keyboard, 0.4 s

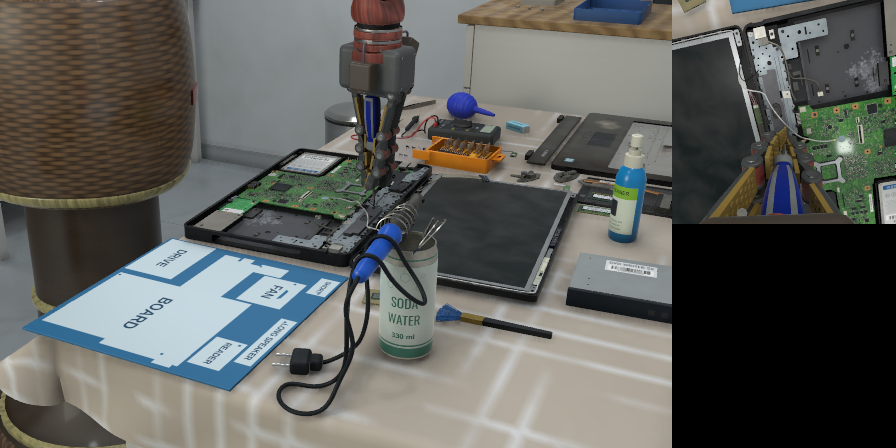R 56 385 1095, 0 100 0, -85 0 53, 11. Base. Camera 457, 0 39 92, 100 -1 0

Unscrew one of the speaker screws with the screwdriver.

> f1 w2 e43 x9
